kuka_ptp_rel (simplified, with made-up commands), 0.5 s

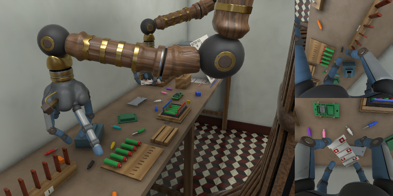R joints 56 48 -105 88 46 -77 -5, 614 -242 123, 2 0 -100, 66 75 1, 109, tips 0 -64 179, 58 0 178, 0 64 179, -59 0 178. L joints 6 3 17 101 0 -103 -133, 522 419 157, 0 0 -100, 34 94 0, 19, tips 0 19 179, 146 0 157, 0 -19 179, -146 0 157. Torso joints 634. Base. Camera 35 820 513, 46 -80 -39, -88 -47 -5

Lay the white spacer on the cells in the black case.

R: PTP_REL {A1 2.36, A2 1.45, A3 -12.72, A4 13.76, A5 -3.78, A6 -0.42, A7 -6.46}
R: GRIP(93.6)
R: SET_thumb({thumb_x 0.0, thumb_y -1.8, thumb_z 0.9})
R: SET_index({index_x 3.7, index_y 0.0, index_z 1.1})
R: SET_middle({middle_x -0.3, middle_y 3.2, middle_z 0.6})
R: SET_ring({ring_x -3.0, ring_y 0.0, ring_z 0.3})
L: GRIP(19.4)
